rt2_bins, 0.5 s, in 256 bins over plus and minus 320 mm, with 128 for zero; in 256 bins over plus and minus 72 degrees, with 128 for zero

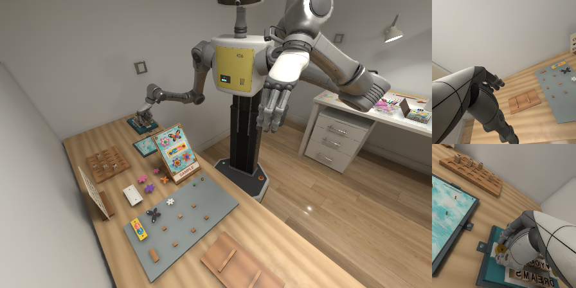R 371 -543 51, 0 1 -100, 88 -47 -1, 17, tips 16 33 134, 26 66 135, 6 67 135, -10 43 64. L 593 356 474, 0 0 -100, -100 0 0, 104, tips 9 10 133, 25 -112 135, 7 -113 135, -11 -113 131. Base. Camera 1015 461 712, -65 -43 -63, -53 85 -4

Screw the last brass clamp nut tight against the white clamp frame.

0 128 128 128 128 128 23 249 128 128 128 128 128 128 128 128 128 128 128 127 128 128 128 128 128 128 0 128 128 128 128 128 128 128 128 128 128 128 128 128 128 128
